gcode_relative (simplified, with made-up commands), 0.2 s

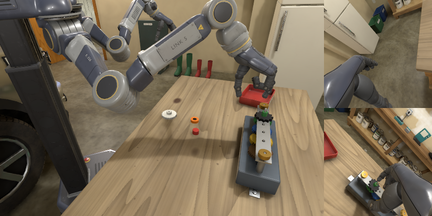R 555 -539 165, 1 0 -100, 86 -50 1, 35, tips 15 12 125, 15 80 125, 6 43 74, -10 41 66, -21 39 59. L 542 133 186, 0 0 -100, -100 0 0, 96, tips 15 12 123, 21 -106 124, 4 -106 125, -13 -107 122, -28 -104 102. Base. Camera 174 -912 429, 25 81 -53, 95 -32 -5

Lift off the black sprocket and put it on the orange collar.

T1 G91 G1 X18.5 Y-24.1 Z-6.5 A0.2 B0.0 C2.4 S30.5
T1 M100 (thumb) -0.1 1.0 0.1
T1 M100 (index) 0.0 -2.4 0.0
